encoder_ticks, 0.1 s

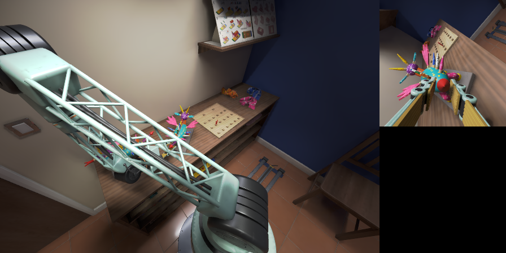R joints -28 57 143 88 -65 -89, 532 -77 144, 32 -85 -41, -48 23 -85, 36. Torso joints 220. Camera 44 159 832, 56 -45 -70, -63 -78 0
1727,2702,3677,3051,1312,1032,36,220

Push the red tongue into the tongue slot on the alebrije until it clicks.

1672,2676,3672,3120,1331,997,36,220
